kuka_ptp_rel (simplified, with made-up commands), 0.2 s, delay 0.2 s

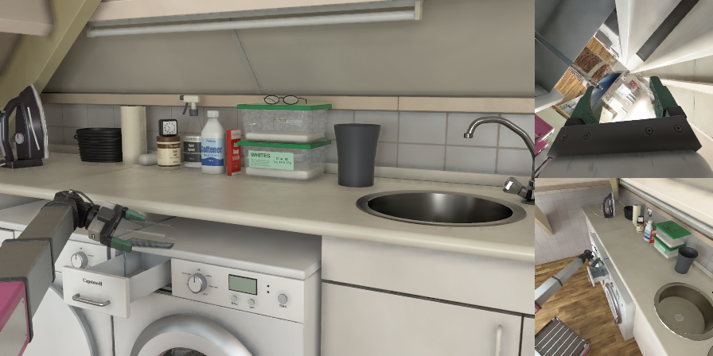R joints -3 93 196 251 -69 -102 -46, 898 -112 904, -14 -92 -36, 69 -35 63, 73. Camera -503 -307 1281, 98 -10 -17, -10 -99 0

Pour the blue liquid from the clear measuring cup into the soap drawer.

PTP_REL {A1 -0.25, A2 -0.50, A3 1.2, A4 1.1, A5 -3.10, A6 -0.50, A7 -1.20}
GRIP(67.4)
